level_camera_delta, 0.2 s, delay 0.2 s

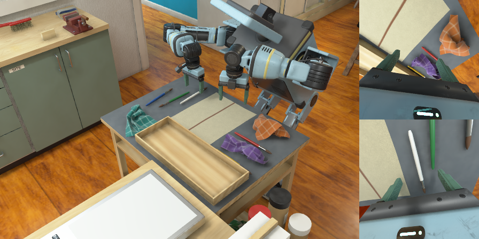R 17 983 1516, 1 100 1, -69 0 72, 93. L 178 869 1233, 0 100 0, 94 0 -35, 95. Base. Camera 1890, -4 62 79, 100 6 0

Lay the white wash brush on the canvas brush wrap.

R500517501500500500494 L520522474500467500494
